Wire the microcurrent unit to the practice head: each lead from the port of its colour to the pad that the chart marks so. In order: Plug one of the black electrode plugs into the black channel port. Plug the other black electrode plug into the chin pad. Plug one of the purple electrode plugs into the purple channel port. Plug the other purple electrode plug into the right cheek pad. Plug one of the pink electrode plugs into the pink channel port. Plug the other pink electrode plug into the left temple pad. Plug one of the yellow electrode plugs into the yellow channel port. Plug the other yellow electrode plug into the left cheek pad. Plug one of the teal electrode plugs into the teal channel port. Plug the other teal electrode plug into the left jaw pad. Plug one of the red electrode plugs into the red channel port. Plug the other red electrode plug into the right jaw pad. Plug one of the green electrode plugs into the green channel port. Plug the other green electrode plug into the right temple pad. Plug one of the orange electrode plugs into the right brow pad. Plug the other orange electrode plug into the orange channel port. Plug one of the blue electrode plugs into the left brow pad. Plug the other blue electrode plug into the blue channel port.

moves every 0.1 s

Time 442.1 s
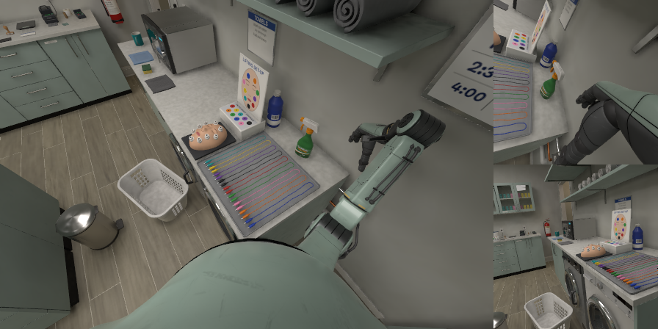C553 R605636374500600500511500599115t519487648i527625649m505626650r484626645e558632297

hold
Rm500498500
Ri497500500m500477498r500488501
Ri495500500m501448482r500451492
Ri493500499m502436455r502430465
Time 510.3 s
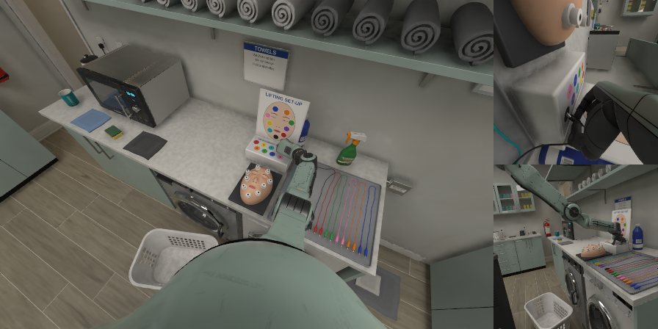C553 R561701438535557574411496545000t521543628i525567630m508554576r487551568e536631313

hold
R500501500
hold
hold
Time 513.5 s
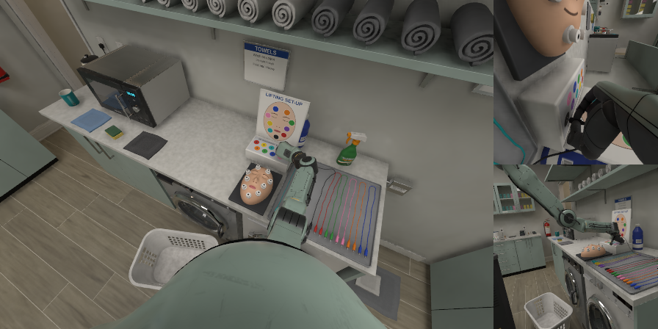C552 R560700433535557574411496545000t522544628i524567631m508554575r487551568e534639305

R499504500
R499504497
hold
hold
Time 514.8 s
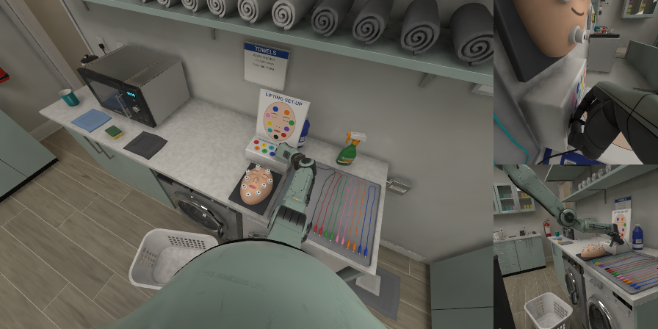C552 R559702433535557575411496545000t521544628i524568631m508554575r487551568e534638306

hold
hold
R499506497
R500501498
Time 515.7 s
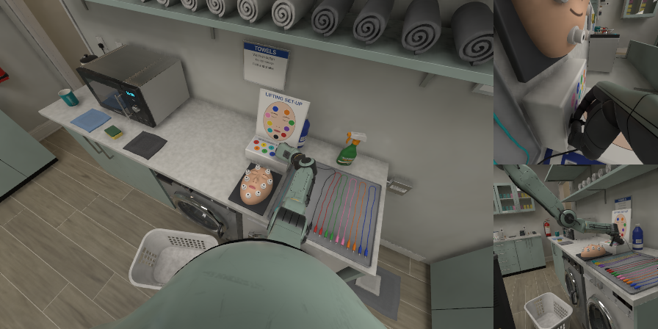C553 R559702432535558574411497545000t521544628i524567632m508554575r487551568e533639304

R500500498t501506497i501494497
Rt500499500i500501500
R500498499
R500487499t500498500
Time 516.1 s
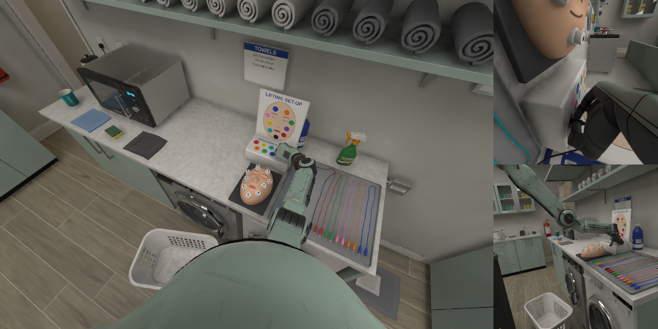C553 R559702432535558574411497545000t521543628i524569632m508554575r487551568e533639305

R500476498500501500500i500501500
R503478488499505504500t500497500i500503500
R504488476498510508500t500496500i499506499m500499504r500499503
R506496468497514509500t501498500i500504499m500499507r500499506
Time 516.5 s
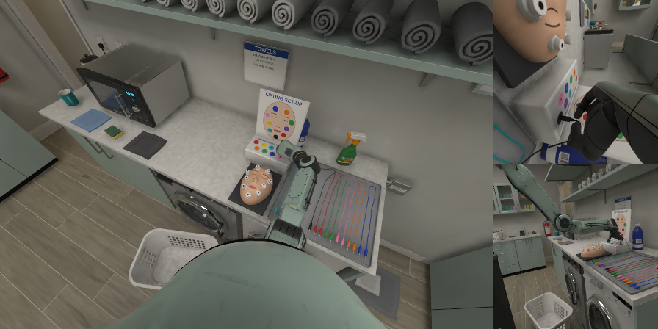C553 R560694426537561570415492552004t521540628i524572632m508553576r487551568e530646296

R506500466497515510500i500502499m500501508r500499506
R506502467497515510500m500500507r500499507
R507502467497515510500m500500506r500499506
R507502467497515510500m500499505
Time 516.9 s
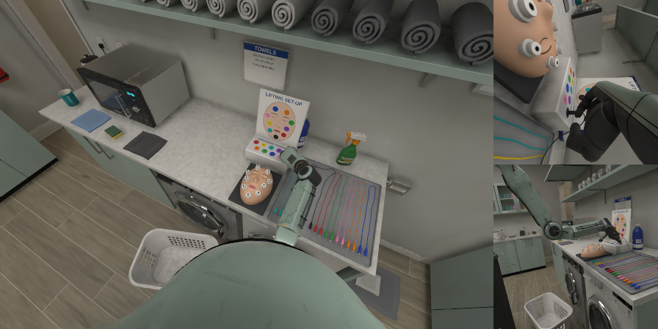C553 R563694411541571557431483570005t522539628i524574631m508553586r487549577e524654282

R507503466497515510500r500499502
R507504466497515510500i500499500
R507504467497514510500
R508504467497514510500
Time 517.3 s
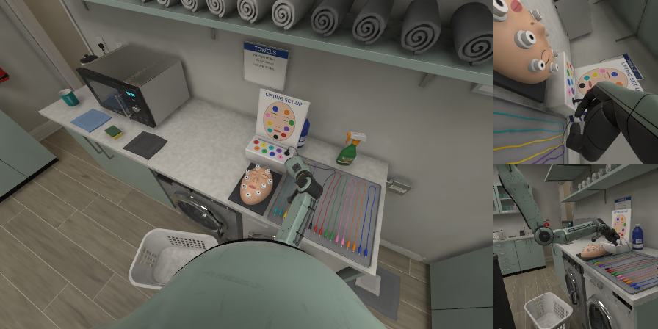C553 R566696395541580545451477584004t522540628i524573631m508552589r487548579e520658271

R508504467497515510500
R508504467497515510500
R508504467496515510500
R507504467496515510500
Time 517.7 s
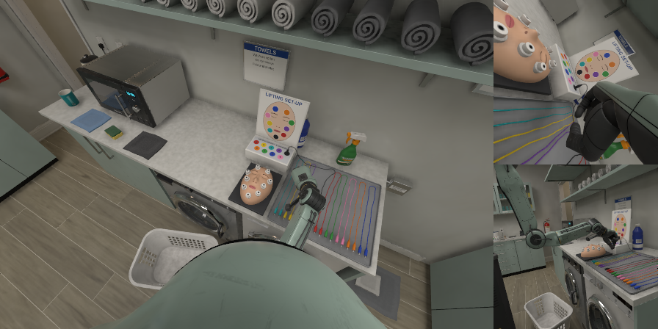C553 R570698379536588532476476594004t522540628i524573631m508552589r487548579e515661261

R508505467496515510500
R508506467496514510500
R508505467497514510500
R509505467497515510500
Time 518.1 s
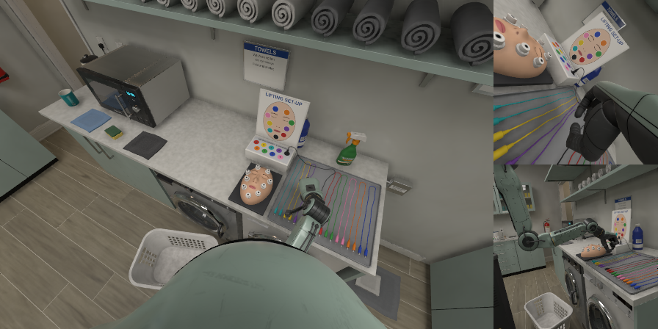C553 R573701364527594520501478598004t522540628i524573631m508552589r487548579e511662253

R509506466496515510500
R508506467496515510500
R508506467496515510500
R509507467496514510500
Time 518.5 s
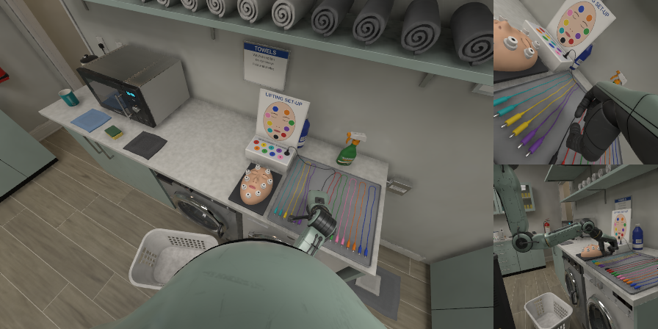C553 R576703348515598511527485595004t522540628i524573631m508552589r487548579e508662248

R509508467496514510500
R508511471497513509500
R506515477497511508500
R503512487498506505500
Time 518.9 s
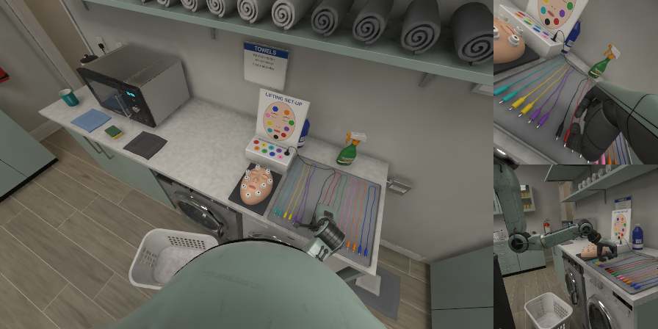C553 R579708335502600505547495588004t522540628i524573631m508552589r487548579e505662246

R501505496
hold
hold
R498508502499499499500t500498501i499502500
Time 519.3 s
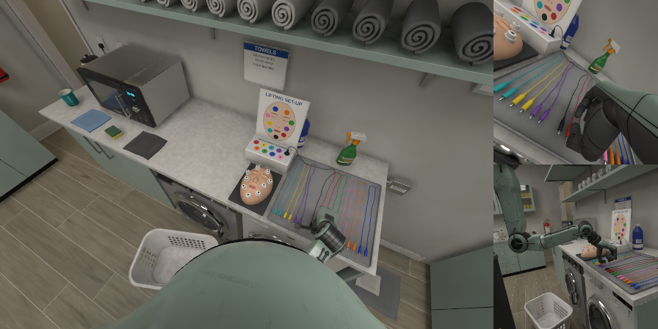C553 R579710334501600504548496588004t522540628i524573631m508552589r487548579e505662246

R496516503500497500500t500495501i499505500
R495518502500497500500t500492501i499508500
R496516502500498500500
R497514501500498500500t500497500
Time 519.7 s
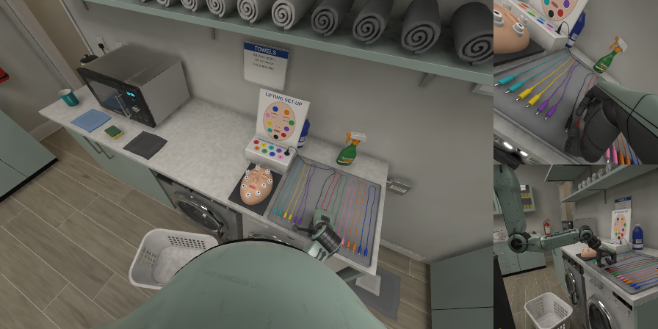C553 R577717335501600503545497589015t522533629i523580631m508552589r487548579e505662245

R499512500
R500509500
R500506501
R501503503
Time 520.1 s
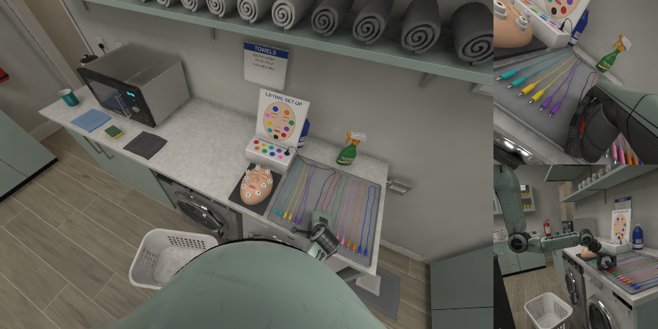C553 R577721335501600504544496590016t522532629i523581630m508552589r487548579e505662246

R502502505t500499500
R505502510
R507502515
R508501516t501499500
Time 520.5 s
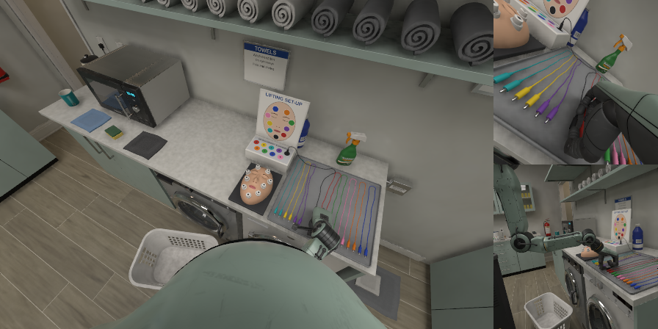C552 R579721340501600504544496590016t522532628i523581631m508552589r487548579e508662249

R508501516
R506501512
R503501508t500500501
R501499503
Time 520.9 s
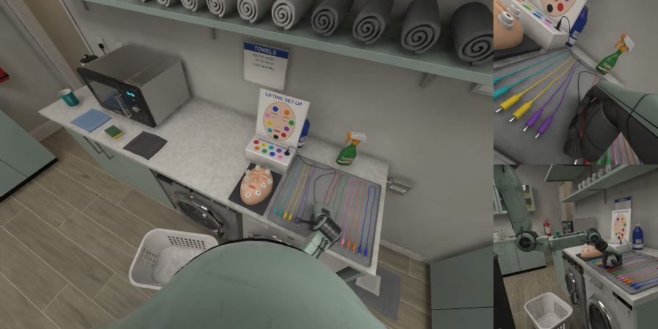C553 R582721345501600503544497590017t523531628i523581631m508552589r487548579e512662253

R500496499
R499492498
R499488499
R500491499
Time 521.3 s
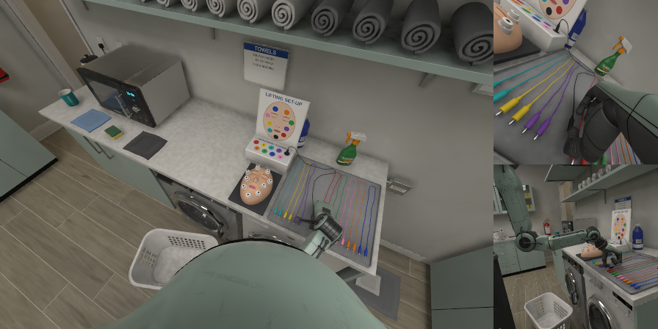C553 R582718344501600504544496590017t523531629i523581631m508552589r487548579e511662252

hold
hold
hold
R500498501500492500500t500501500i500499500
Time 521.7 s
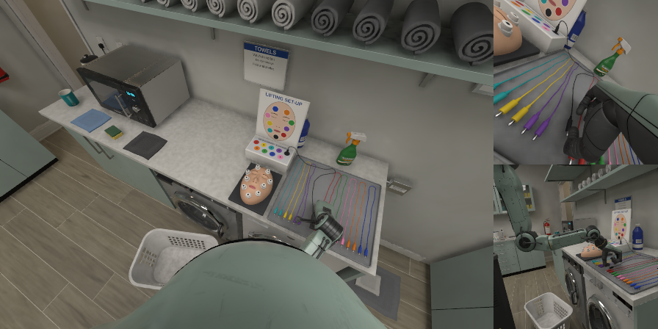C553 R582717344501600504544496590017t523531629i523581631m508552589r487548579e511662252

R500495501500484499500t500504500i501496500
R500494500500481499500t500505500i501495500
R500495500500481500500i501495500
R501495501500481500500i500497500
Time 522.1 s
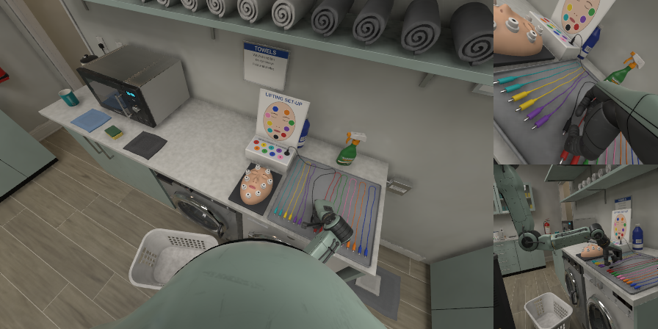C553 R582715345501600504518496598010t523536629i524576631m508552589r487548579e516661255

R501495501500481500500t500501500
R500494501500481500500t500498499i500498499
R500495501500482500500t500503498i501495498m500500498r500500498
R501495502500482500500t500501500i500501500m499500501r500500501
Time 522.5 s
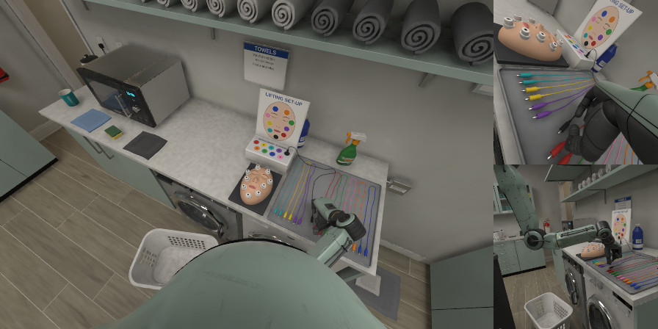C553 R582713345501600505489495599008t523536628i524573630m508552589r487548579e522660259

R500495501500481500500t500502499i500499499m499500500r500501500
R500495501500481501500t499500501i499503501m500500502r500500501
R501495502500482500500
R501495502500482500500t500500501
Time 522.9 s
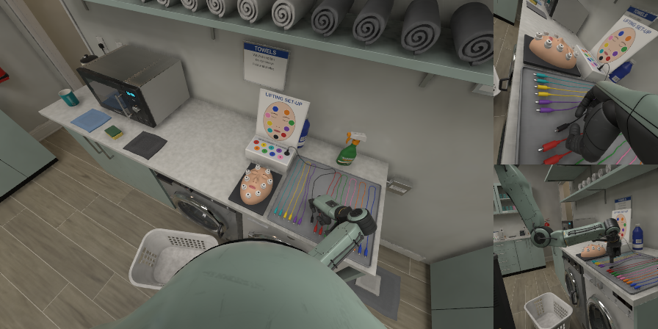C553 R582710346500600505461495592007t522538628i524575630m508552590r487548579e530657265

R500495502500481500500
R500495502500481500500
R500495503500482500500
R501495503499482500500
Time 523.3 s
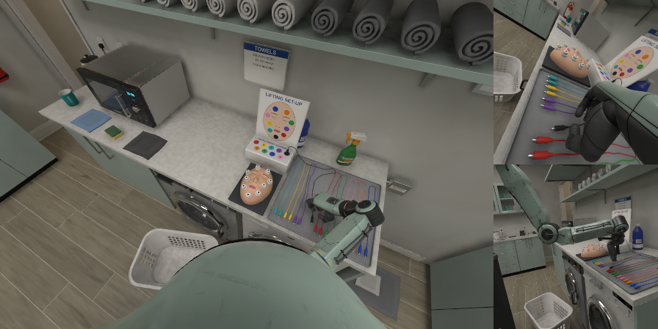C553 R582708347499600505436495577007t522538629i524575630m508552590r487548579e538654271

R501496503499481500500
R501497504500481500500
R501498504500482500500
R501503504500484500500
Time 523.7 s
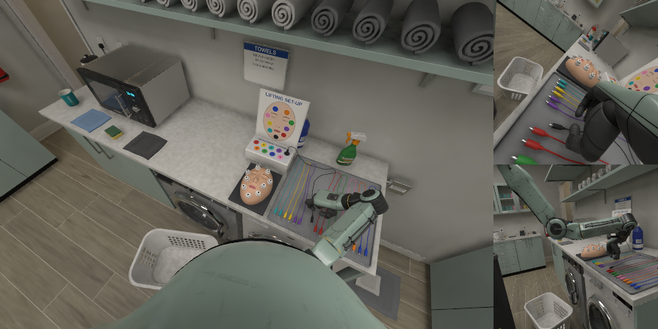C553 R582707348498600505417496555007t522538629i524575630m508552590r487548579e545648279

R501508503500487500500
R501507501500492499500
R500504501
R500501500500500500500
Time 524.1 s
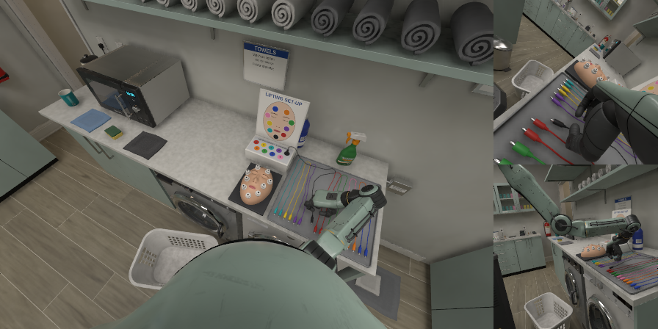C553 R583710349498600505410496543007t522538629i524575630m508552590r487548579e548645282

hold
hold
hold
R497511497500495500500
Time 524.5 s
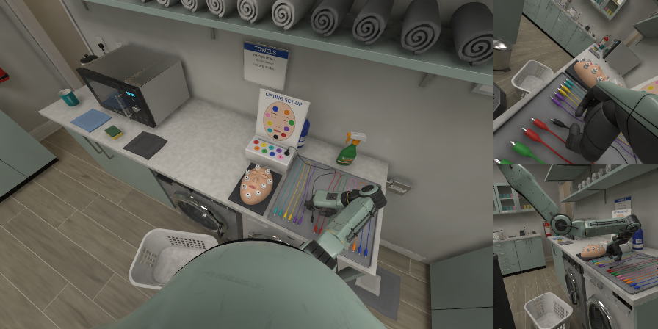C553 R583710349498600505410496543007t522538629i524575630m508552590r487548579e549645283

R495521494500491500500
R494523493500490500500
R495521494500491500500
R497517496500494500500
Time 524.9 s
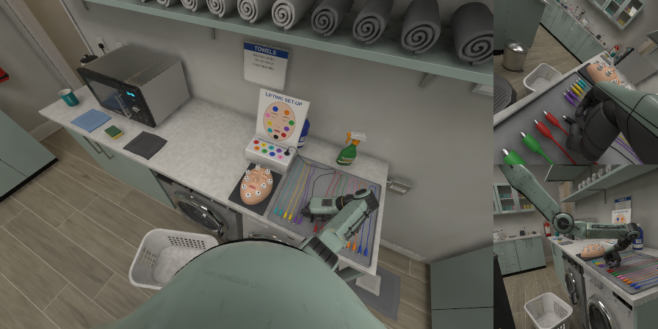C553 R580720346497600504404496529007t522538629i524575630m508552590r487548579e550644285

R499512499
R500508500
R500505500
R500503500
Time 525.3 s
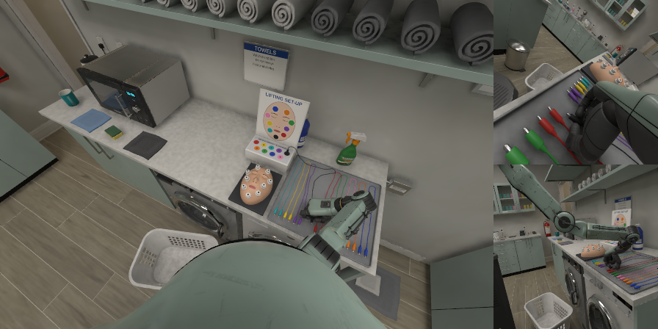C553 R581723346497600504404496528007t523538628i524575630m508552590r487548579e551643286

hold
Rt499499500
Rt499499501
Rt499501501i500499501
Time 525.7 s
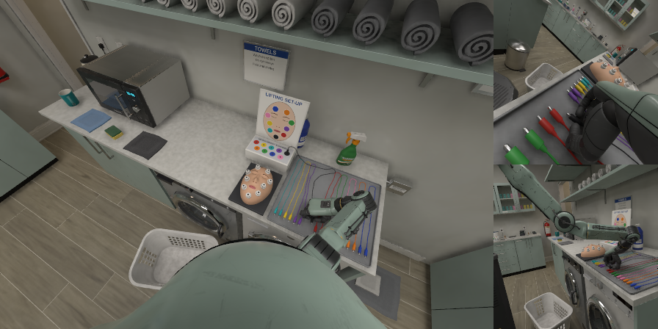C553 R581723346497600504404496528007t523538628i524575630m508552590r487548579e551643286

Rt500504501i501496501
hold
Ri500495500
Rt500502500i500495500
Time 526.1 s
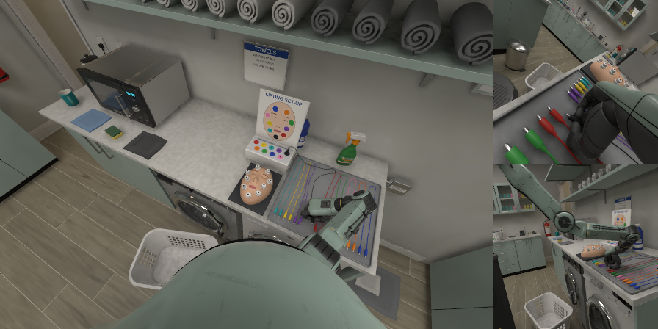C553 R581723346497600504404496528001t522542629i524570630m508552590r487548579e551643286

Rt500502500i500495500
Rt500499500i500499500
Rt500502499i500497499m500500497r500500498
Rt500504498i501496498m500499496r500500496
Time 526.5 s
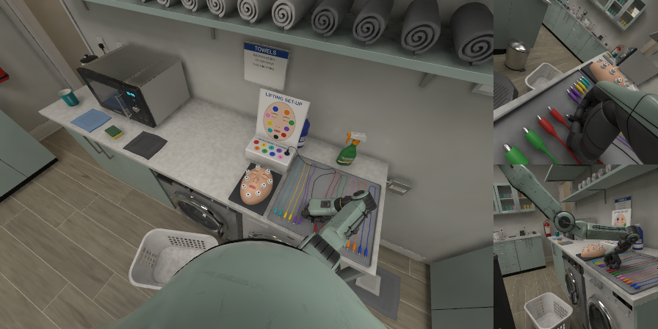C553 R581723346497600504404496528000t522542628i525568630m508552588r487548578e551642286

R500499499
R499495499m500500496r500500496
R499492499m500500496r500500497
R500489500m500500496r500500497
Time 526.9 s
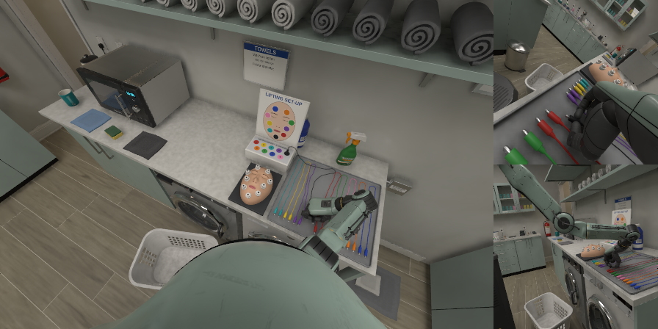C553 R580721346497600504404496529000t522542628i525568630m508552583r487548573e550643285

R500489500m500500496r500501497
R500490500
R500494500t501504499m500500496r500501497
hold
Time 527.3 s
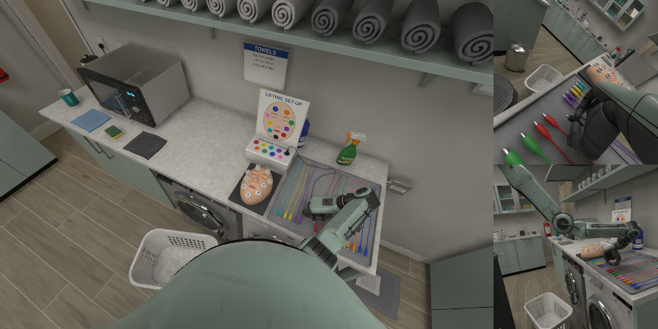C553 R580717346497600504404496529000t522542628i525568630m508552579r487549570e550644284

Rm500501497r500501497
hold
R498499501t501506497i501494497m500502499r499502499
R488493503505498499500t501513494i502488494m500501501r500501501
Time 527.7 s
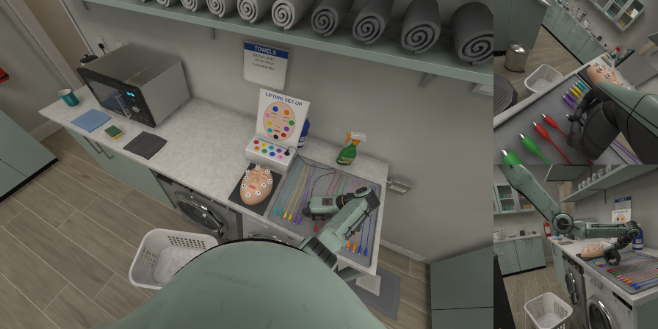C553 R579717346497600505404496528000t522542628i525567630m508554576r486551568e549644284

R478486505510496497500t502520489i503482489
R469484506514495497500t503521488i504481488
R463484508516495497500t503520489i504480487m500500499r500500499
R460485509516494497500
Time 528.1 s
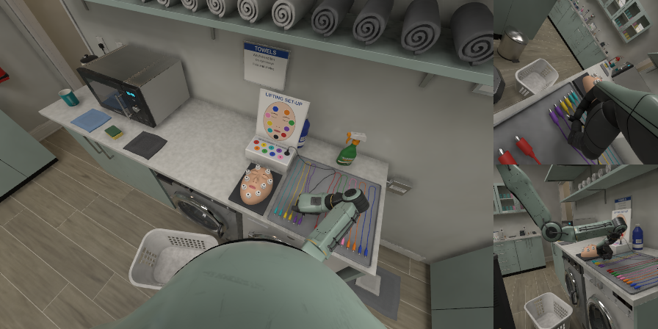C553 R566709351501596526402496520000t522545627i525567630m508554577r487551568e537653276

R459485510517494497500
R459486511518494497500m500500499
R458487511518493497500
R458487511517493497500
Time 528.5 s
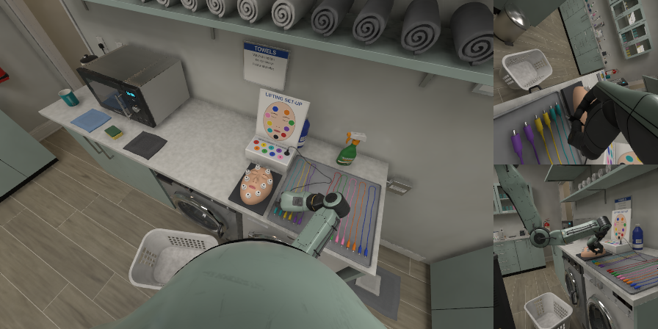C553 R547703356502586550400497509000t522545627i525567631m508554576r487551568e523659265

R458487511518494497500
R458488511518494497500
R458489511518493497500
R459489511518493497500
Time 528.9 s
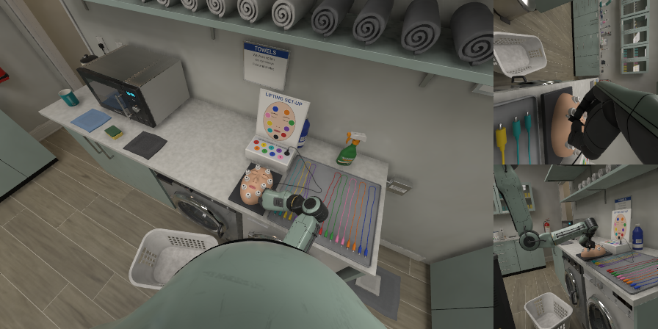C553 R529697362501570572400502499000t521545627i525567631m508554576r487551568e512661255

R459490511518493497500
R458491512518494497500
R458491513518494497500
R462495513517494497500
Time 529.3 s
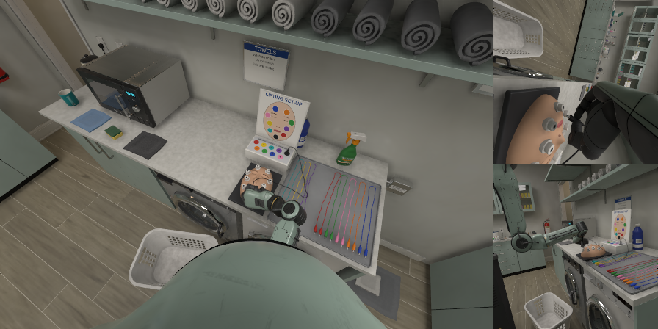C553 R510691369497549587401509492000t521545627i525567631m508554576r487551568e506662247

R468502512514494497500
R479506509510496498500
R491504505505498500500
hold
